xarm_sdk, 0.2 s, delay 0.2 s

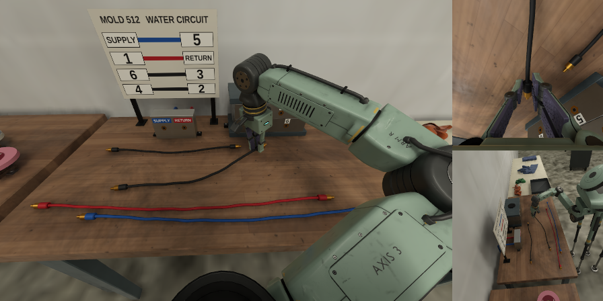R 672 -126 72, 13 -20 -97, 84 54 0, 16. Base. Head -2 40. Camera 241 -3 417, 76 -3 -64, -4 -100 0
arm.set_servo_cartesian([672.2, -126.5, 72.5, 179.9, 13.7, 122.9])
arm.set_gripper_position(116)
base.move(0.0, 0.0, 0.0)
head.move(-2.1, 40.1)

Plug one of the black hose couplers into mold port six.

arm.set_servo_cartesian([689.2, -173.9, 79.0, 180.0, 13.6, 141.4])
arm.set_gripper_position(0)
base.move(0.0, 0.2, 0.0)
